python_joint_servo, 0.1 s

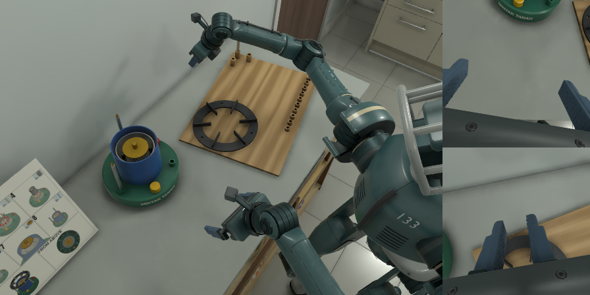R joints 106 100 -83 85 67 -89 36, 338 -718 235, 29 -40 -87, -82 -57 -1, 26. L joints 103 12 -85 94 -90 58 -159, 462 -142 260, 27 -59 -76, -91 -42 1, 110. Torso joints 373. Base. Camera 649 245 1127, -23 -54 -81, -93 37 2
right.servo_j([1.851, 1.740, -1.442, 1.478, 1.170, -1.552, 0.624])
right.gripper.move(0.026)
left.servo_j([1.798, 0.209, -1.487, 1.633, -1.574, 1.010, -2.772])
left.gripper.move(0.110)
torso.move(0.373)
base.move(0.000, 0.000, 0.000)

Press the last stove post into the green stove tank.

right.servo_j([1.896, 1.812, -1.453, 1.427, 1.127, -1.549, 0.564])
left.servo_j([1.798, 0.209, -1.488, 1.634, -1.575, 1.009, -2.771])
